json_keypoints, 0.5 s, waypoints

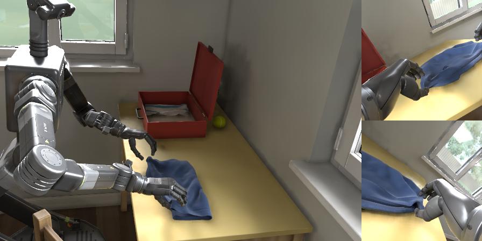R 472 -376 43, 50 -4 -86, 86 -8 50, 37, tips 15 21 124, 21 73 126, 4 73 125, -13 73 122, -27 75 110. L 415 -70 50, 42 -34 -84, -88 8 -47, 33, tips 15 -23 124, 21 -71 125, 4 -71 125, -12 -72 122, -27 -73 109. Base. Camera 225 -1330 818, 22 88 -43, 97 -21 8
{"right": {"points": [412.0, -371.1, 146.2, 447.8, -374.2, 28.3, 496.6, -378.7, 56.9], "thumb": [14.8, 20.9, 124.1], "index": [20.8, 72.8, 125.5], "middle": [4.0, 72.6, 124.8], "ring": [-12.7, 73.4, 121.8], "little": [-27.4, 75.0, 109.6]}, "left": {"points": [365.6, -29.6, 151.4, 391.9, -68.2, 37.7, 439.0, -72.4, 62.6], "thumb": [15.0, -22.7, 124.1], "index": [21.2, -71.1, 125.2], "middle": [3.8, -71.1, 125.4], "ring": [-12.1, -71.9, 121.9], "little": [-27.5, -73.4, 109.0]}, "base": [0.0, 0.0, 0.000]}

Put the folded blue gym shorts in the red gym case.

{"right": {"points": [398.3, -387.7, 162.0, 427.3, -387.7, 41.4, 483.0, -387.1, 71.3], "thumb": [14.7, 18.0, 124.6], "index": [20.8, 76.1, 125.5], "middle": [4.0, 75.8, 125.8], "ring": [-12.8, 76.6, 121.8], "little": [-27.5, 78.2, 109.7]}, "left": {"points": [368.8, -7.3, 175.1, 386.7, -43.7, 58.3, 439.8, -51.9, 84.2], "thumb": [14.9, -19.1, 124.1], "index": [21.2, -74.4, 125.2], "middle": [3.7, -74.3, 125.5], "ring": [-12.2, -74.6, 121.9], "little": [-27.5, -77.3, 109.0]}}
